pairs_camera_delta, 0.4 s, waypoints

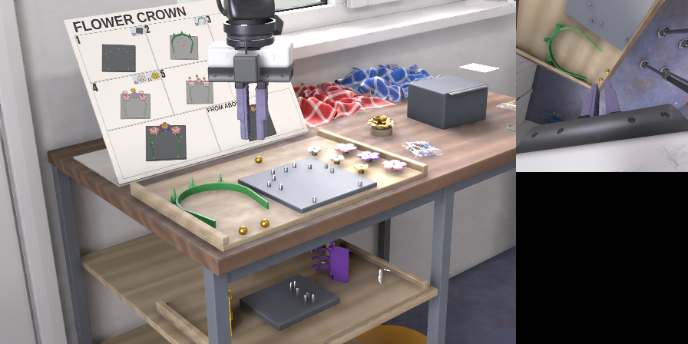R -6 -59 1030, 3 94 35, 99 2 -16, 11. Camera 469, -4 -93 -36

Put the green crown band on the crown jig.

position x=+3 y=+31 z=+81 rotation rx=-0.5 ry=-32.8 rz=-12.0
